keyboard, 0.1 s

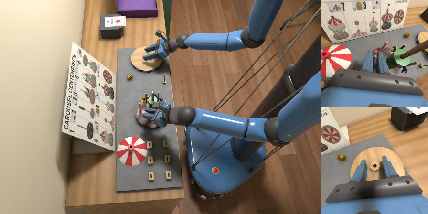R -46 1029 860, -81 57 11, 14 0 99, 46. L -34 981 483, -71 62 34, 43 0 90, 16. Base. Camera 1090, 2 88 47, 100 -3 0

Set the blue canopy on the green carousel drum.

R> d1 f2 s1 x6
